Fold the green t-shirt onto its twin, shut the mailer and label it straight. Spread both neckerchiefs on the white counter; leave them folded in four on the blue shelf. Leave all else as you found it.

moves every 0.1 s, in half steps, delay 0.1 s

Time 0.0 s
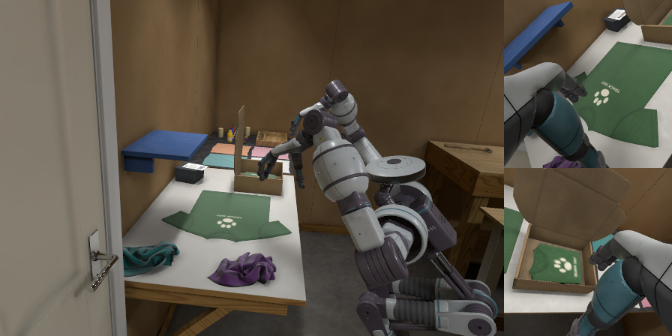C518 R574593677500600500412500548119t521486652i530630654m506630655e653603741 L535604543500600500587500451119t521514652i530370654m506370654e598629458

hold
R500498500 L500498500
R500494500e500494498 L500494500e504492500
R502486498e500488498 L502486500e506482498
R502478498e502482496 L502478500e508474496
R502472498e504474496 L502472498e510466496
R502466500e504470496 L502466498e512460496
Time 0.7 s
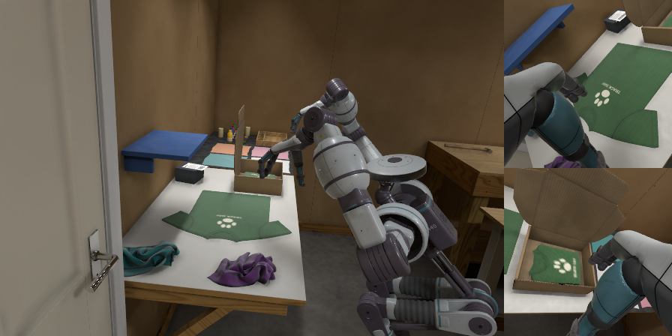C518 R574590677500600500412500548119t521486652i530630654m506630655e653601741 L535601543500600500587500451119t521514652i530370654m506370654e599626458

R502458500e506462494 L502458500e514452496
R502452500e506458492 L502454500e516446496
R502446498e504456490 L502448498e518440496
R502444498e502456490 L502444498500500502500e518436496
R502448500e504456492 L502448500e516440496
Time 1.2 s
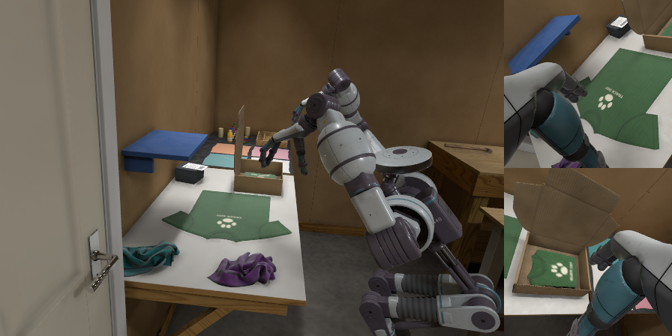C518 R575578677500600500412500548119t521486652i530630654m506630655e654590739 L536590542500600500587500451119t521514652i530370654m506370654e603612457

R502456500e506460494 L500454500e514446494
R500460500502500502500e504462494 L500458500e514448494
R498458500e504462494 L500458500e514448494
R500456498e504460494 L502458500e514448494
R502456498e504460494 L502456500e514446494
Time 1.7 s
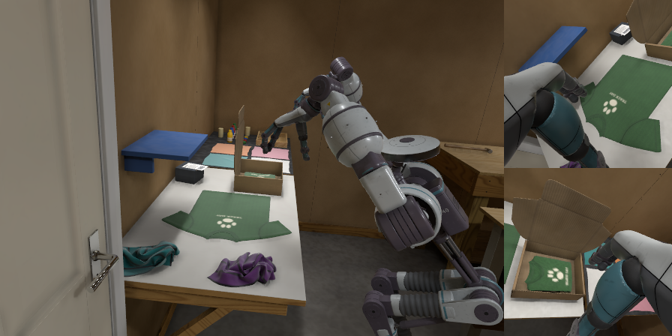C518 R575566677499600501412499548119t521486652i530630654m506630655e655580737 L536577542499600500587501451119t521514652i530370654m506370654e607597456

R502454500e504458494 L500454500e514444494
R500454500e504458494 L500454500e514444494
R498454500e504456492 L500454500e514444496
R498458500e504460494 L500456500e514448496
R500458502e504462494 L498460500e512450496
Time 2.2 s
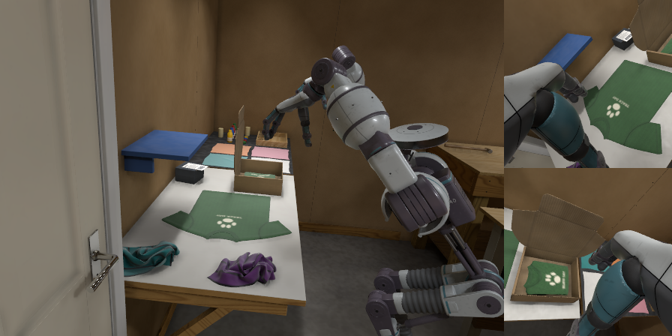C518 R575554676499600500412499548119t521486652i530630654m506630655e656568735 L537565542499600500587501451119t521514652i530370654m506370654e611581455

R500460502e504462496 L498460500e512452496
R500460500e504462496 L500460500e510452496
R500458500e504460494 L500456500e512448496
R500458500e504460494 L500456500e512448496
R500458500e504462494 L500458500e510450496
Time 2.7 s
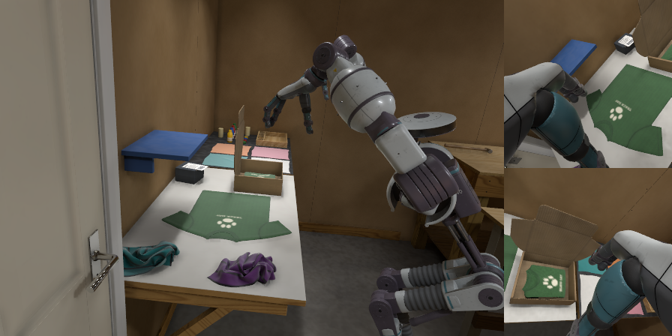C518 R575543676499600500412499548119t521486652i530630654m506630655e657558733 L536554542499600500587501451119t521514652i530370654m506370654e613567455

R498456500e502460494 L498458500e510450498
R498458500e502462494 L498458500e510450498
R500460500e504462494 L500460500e510452498
R500462500e504464496 L500462502e508454498
R498458500e502462494 L500456500e508452500
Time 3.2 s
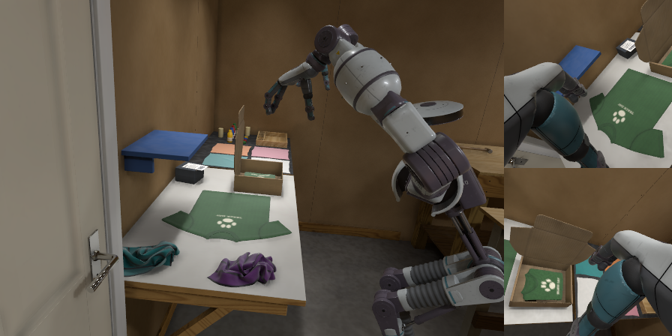C518 R575532677499600501412499548119t521486652i530630654m506630655e658548732 L536543542499600500587501451119t521514652i530370654m506370654e616554454

R498458500e502462494 L498458500e508452500
R500460500e502464496 L498462500e508454498
R500460500e502462496 L500460500e508454498
R500458500e504460496 L500456500e508452500
R500456502e502460494 L500456500e508452500
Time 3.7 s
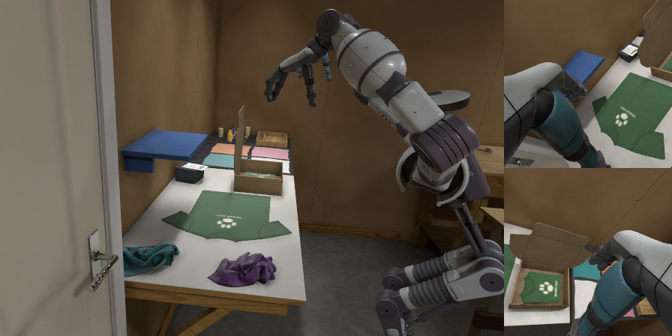C518 R575521677499600501412499548119t521486652i530630654m506630655e658538730 L536532542499600500587501451119t521514652i530370654m506370654e618541454

R500456502e502460494 L500458500e508452500
R500456500e502460494 L500456500e508452500
R500460500e502460496 L500460500e506454500
R500456500e502460496 L500458500e506452500
R500456500e502458494 L500456500e508450500
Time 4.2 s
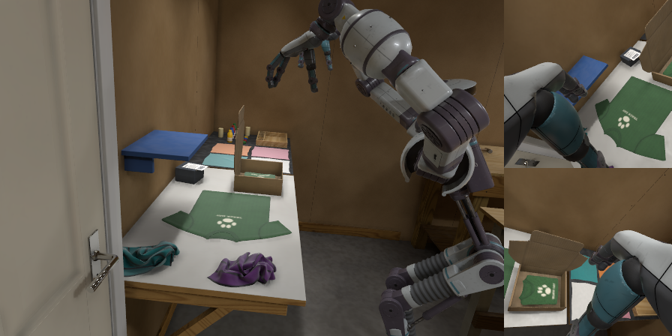C518 R575510677499600501412499548119t521486652i530630654m506630655e659527729 L536521542499600500587501451119t521514652i530370654m506370654e620528455

R500456500e502458494 L500454502e508450500
R500456500e502460494 L500454500e508450500
R498458500e502460494 L500456500e508450500
R498464500e502464496 L498464500e508452498
R498470500e504466500 L498470500e506456496
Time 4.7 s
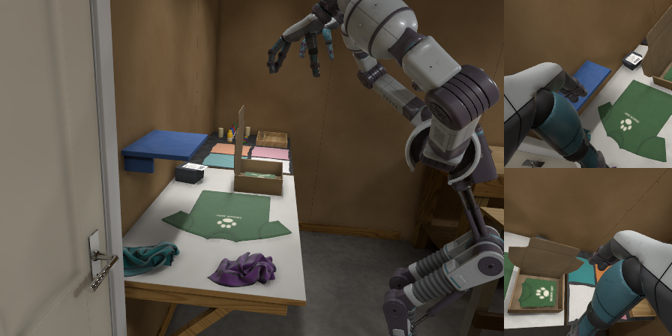C518 R575498677499600500412499548119t521486652i530630654m506630655e659517727 L536509542499600500587501451119t521514652i530370654m506370654e622515455

R498478500e504472500 L498476500e504464496
R498484502498500498500e502482500 L498484502e502476498
Le502488500
R498496502 L498498502500500500500
R498500500
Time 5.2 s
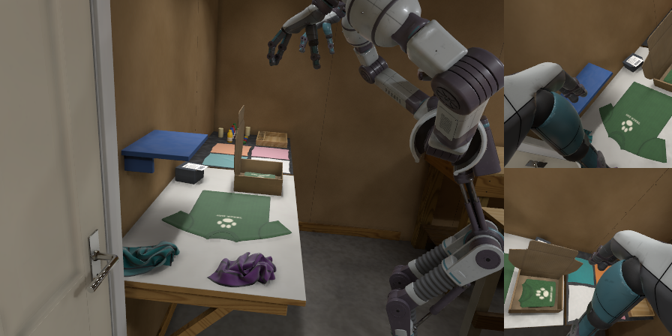C518 R574493677500600500412500548119t521486652i530630654m506630655e660511727 L536504543499600500587501451119t521514652i530370654m506370654e623506454

hold
hold
hold
B501500501
B508503509
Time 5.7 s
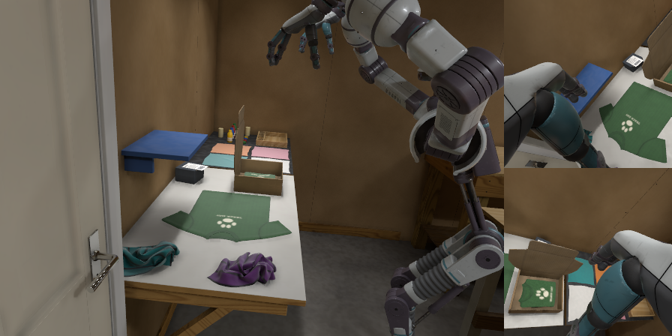C518 R574493677500600500412500548119t521486652i530630654m506630655e660511727 L535504543499600500587501451119t521514652i530370654m506370654e623506454

L498500500 B520507523
B533512538
B544517551
B553521561
B558523567
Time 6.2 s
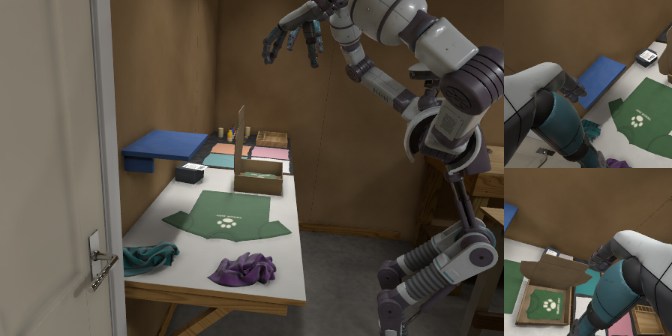C518 R554492665499600499408500539119t521486652i530630654m506630655e633511723 L529503527499600500592501460119t521514652i530370654m506370654e624506448

B560524569
B558523567
B553521562
B544518553
B534513541
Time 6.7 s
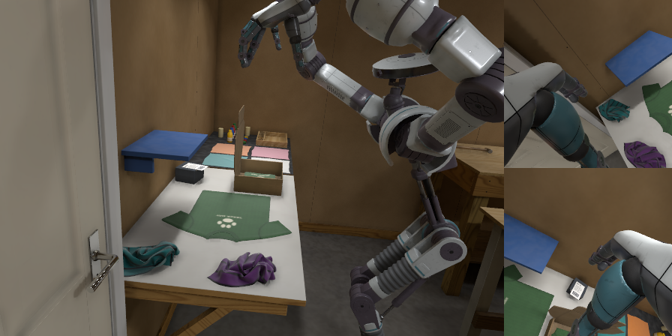C518 R505493625501600500401501516119t521486652i530630654m506630655e570511701 L514505486499600500599501483119t521514652i530370654m506370654e627506432

B522508526
B510503512
hold
hold
hold
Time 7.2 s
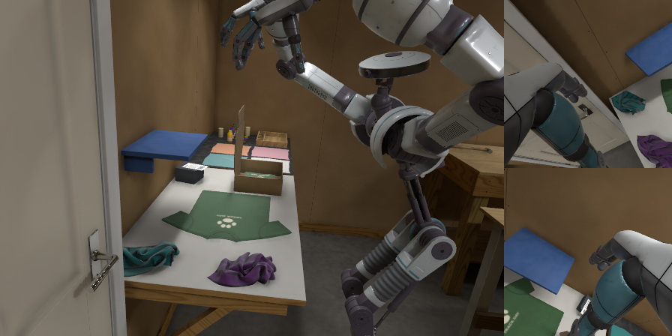C518 R492493608501600500400501507119t521486652i530630654m506630655e550511689 L512505470500600500600500492119t521514652i530370654m506370654e630506426

hold
L492506494501500498500
hold
hold
hold
